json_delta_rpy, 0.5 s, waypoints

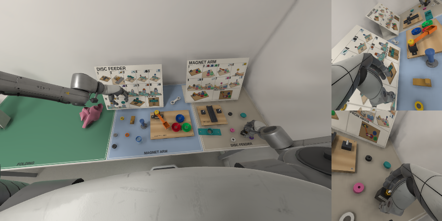R 343 -536 33, 0 0 -100, 81 -59 0, 40, tips 14 23 134, 26 79 135, 7 79 135, -11 43 71. L 576 237 133, 0 0 -100, -51 86 0, 41, tips 14 -22 134, 25 -79 136, 7 -80 135, -11 -43 71. Base. Head -5 57. Camera 124 -7 692, 54 -5 -84, -9 -100 0

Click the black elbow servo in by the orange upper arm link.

{"right": {"position": {"x": 0.0, "y": 0.0, "z": 0.1}, "grip": 0.25, "thumb": {"thumb_x": 0.9, "thumb_y": 5.6, "thumb_z": 0.0}, "index": {"index_x": 0.0, "index_y": -6.5, "index_z": 0.0}, "middle": {"middle_x": 0.0, "middle_y": -10.1, "middle_z": 0.0}, "ring": {"ring_x": 0.0, "ring_y": 0.0, "ring_z": 0.1}}, "left": {"rotation": {"roll": -0.1, "pitch": 0.0, "yaw": 0.0}, "thumb": {"thumb_x": -0.1, "thumb_y": -0.4, "thumb_z": 0.0}, "index": {"index_x": 0.0, "index_y": 0.3, "index_z": -0.1}, "ring": {"ring_x": 0.0, "ring_y": 0.1, "ring_z": -0.3}}}
